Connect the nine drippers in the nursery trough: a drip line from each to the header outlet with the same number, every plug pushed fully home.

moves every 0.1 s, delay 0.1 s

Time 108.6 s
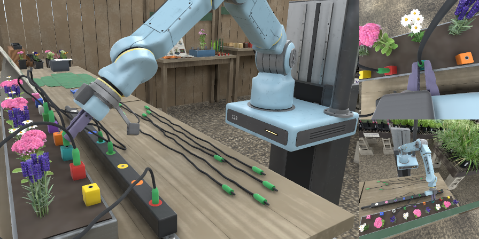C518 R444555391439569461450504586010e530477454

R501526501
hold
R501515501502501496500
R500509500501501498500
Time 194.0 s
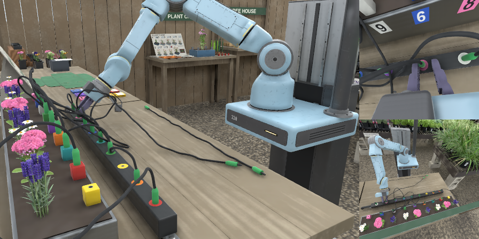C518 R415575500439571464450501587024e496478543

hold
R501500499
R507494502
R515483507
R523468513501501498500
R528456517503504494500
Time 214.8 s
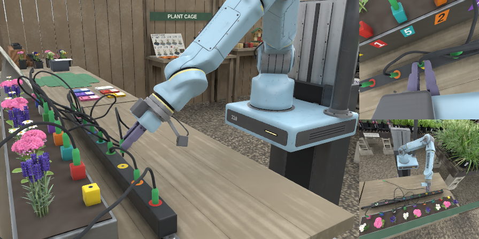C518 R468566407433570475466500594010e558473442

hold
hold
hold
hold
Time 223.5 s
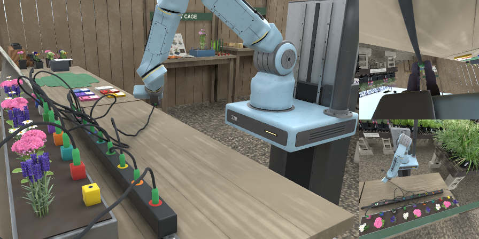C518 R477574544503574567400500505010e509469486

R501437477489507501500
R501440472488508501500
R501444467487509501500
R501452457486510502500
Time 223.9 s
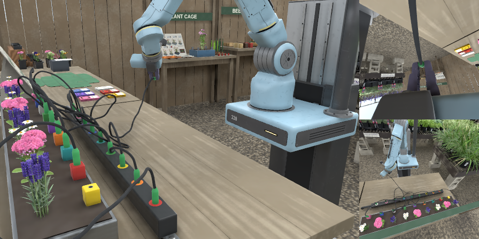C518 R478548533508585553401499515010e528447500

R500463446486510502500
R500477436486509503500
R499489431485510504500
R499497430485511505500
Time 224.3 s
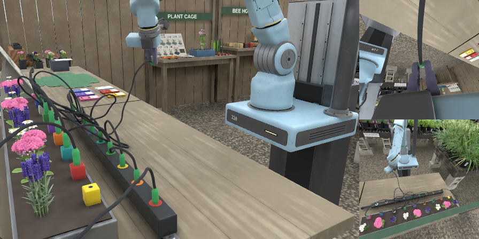C518 R478534509510594532404499530010e540439503

R499501430485511505500
R499502429485510506500
R498501430485510507500
R498501431485511508500
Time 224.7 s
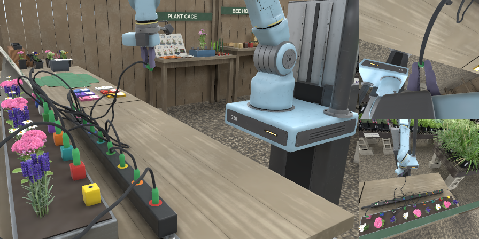C518 R478533478504599510410500544010e541440499

R498501430485511509500
R498501429486511509500
R497501430486511509500
R497501430487511510500e505509473
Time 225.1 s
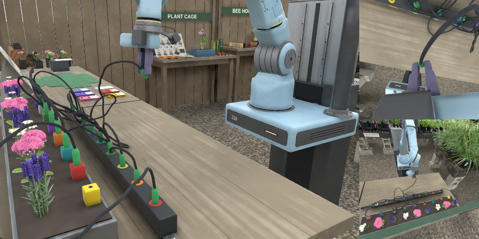C518 R477533447491599489419500558010e542441492

R498500431487511510500e508510469
R498500430488510511500
R496500431489510511500
R497501431489510511500
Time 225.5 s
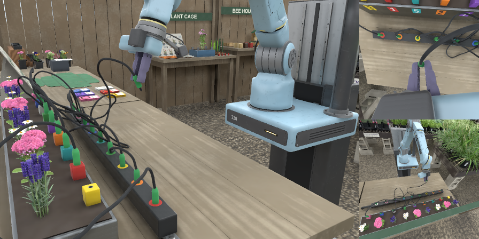C518 R476533417474593474429500570010e545446479

R497500431489510511500
R497500431491510511500
R497500430492509512500
R496503431492509512500
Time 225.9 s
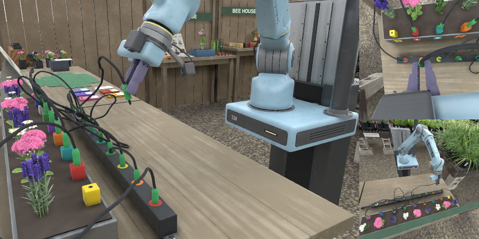C518 R475532388456583466440500580010e551456461

R493507433493508511500
R489517440494506509500
R484527450495505507500
R483530464497504505500
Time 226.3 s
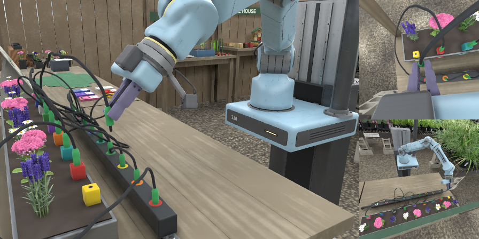C518 R472537361441572464448500586010e556477440

R485529479
R490521490
R495510497
hold
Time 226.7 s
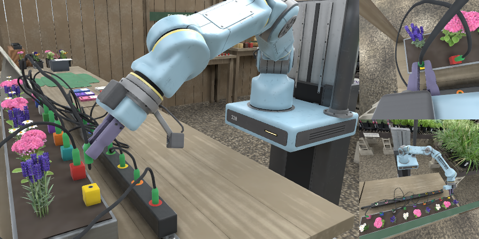C518 R467547352438570465451500587010e550496433

R500500500
hold
hold
hold
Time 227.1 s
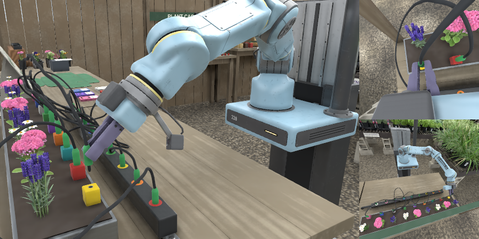C518 R467547352438570465451500587010e549497433

hold
hold
R500506500498500500500
R499512500497500501500
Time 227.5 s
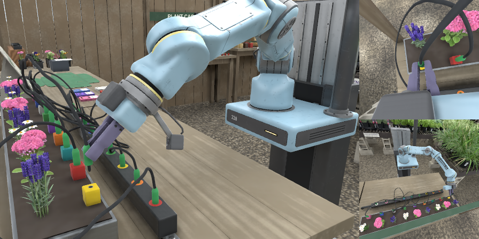C518 R467547352438570464451500587010e549497433

R499513500
R500511500
R500510500
R500512500
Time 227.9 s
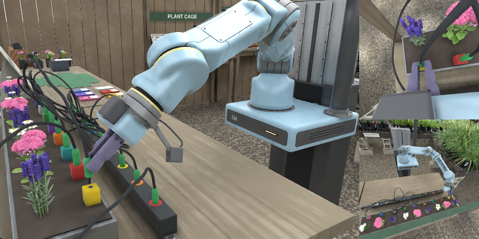C518 R466553352437568463451502587010e550498432

R500512500500500499500
R501516500501500498500
R501522501502500496500
R501526501503500495500
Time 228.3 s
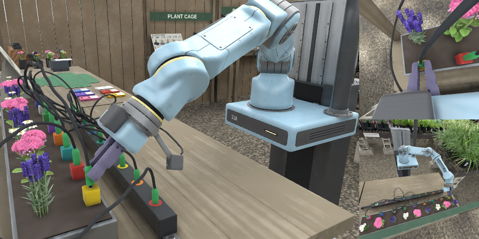C518 R467555352437568462450502587010e550500432

R501529501
R501530501504501494500
hold
R501524502502501495500
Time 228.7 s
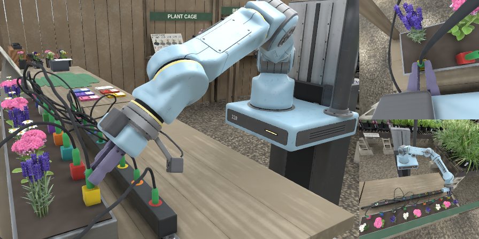C518 R467557352438569463450502587010e549501431

R500517502501501497500
R500510501501501498500
R499503501500501499500
R499497501500501500500
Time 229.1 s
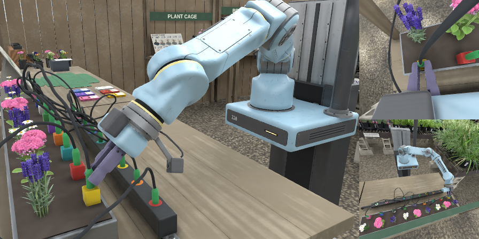C518 R467557352438569462450502587010e550501432

R499496501
hold
R499496501499500501500
hold
R499496501500500501500
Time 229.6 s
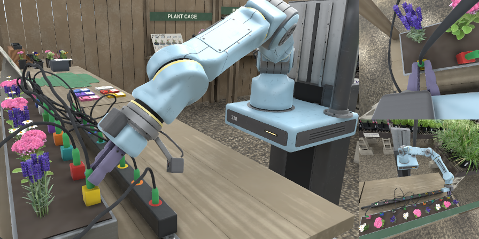C518 R467557352438569463450502587010e550500432

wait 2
R499497500500500501530
R500498500
R501499500
R503498501
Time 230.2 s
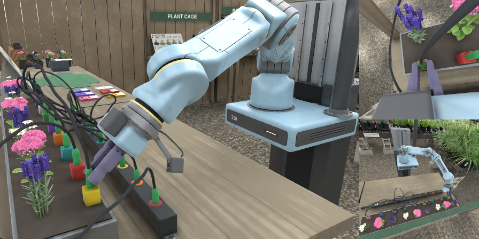C518 R467557352438569462450502587019e550500432

R511490505
R520478510
R528463516500502500500
R531455521501504499500
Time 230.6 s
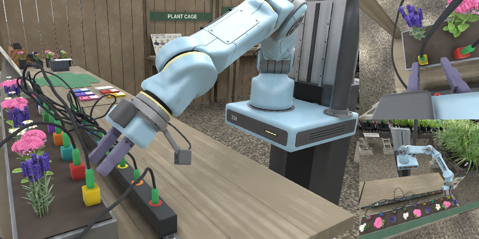C518 R471552354437568462450502587040e555493432

R533460533502506497500
R532473544503509496500
R532487553503511496500
R531497556503511496500
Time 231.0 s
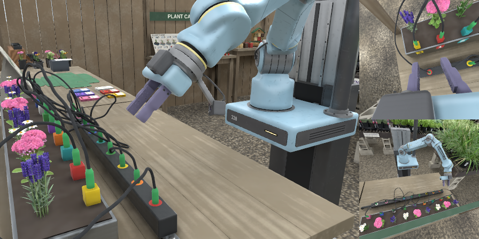C518 R485535368437571470458502591040e572473440

R530502559503511496500
R530504559502511495500e536478520
R531505559502511495500e534481521
R529505557503510496500
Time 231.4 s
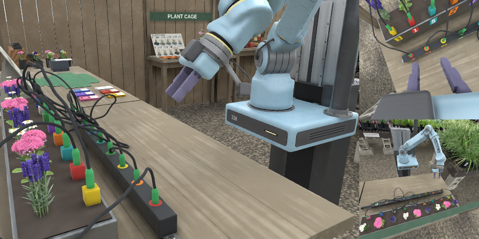C518 R498535393437576482474501596040e588461449

R523503547502508497500
R516502532501505498500
R508502516
R503501505
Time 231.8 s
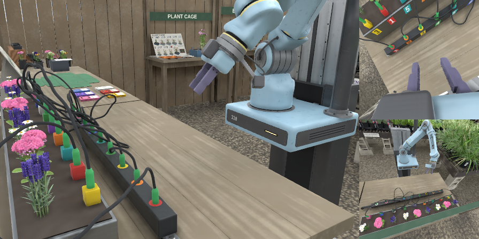C518 R508536413439579490485501599040e598454458

hold
hold
hold
hold
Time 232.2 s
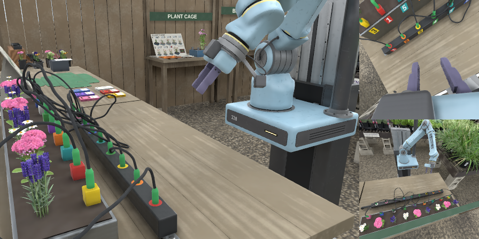C518 R509536415439579491485500599040e599454458

hold
hold
hold
hold
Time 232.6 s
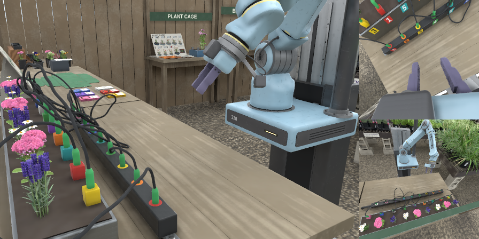C518 R509536415439579491485500599040e599454458

done
